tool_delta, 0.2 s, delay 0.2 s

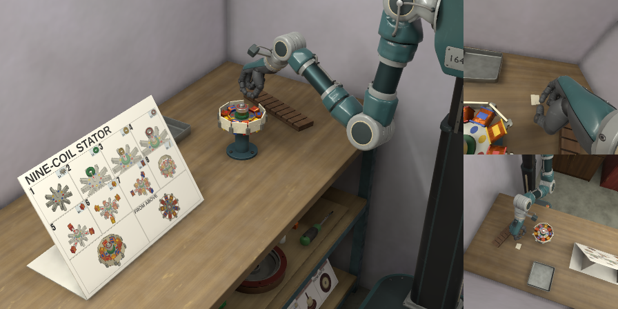R 35 955 1740, -25 95 -17, -51 2 86, 0, tips 17 35 106, 19 56 108, 6 44 74, -10 40 66, -21 39 60. Base. Camera 1858, -1 55 83, 100 1 0

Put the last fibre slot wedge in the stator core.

R498523528506491477530t497481501i497523499m500500500r500500500l500500500 B500500500
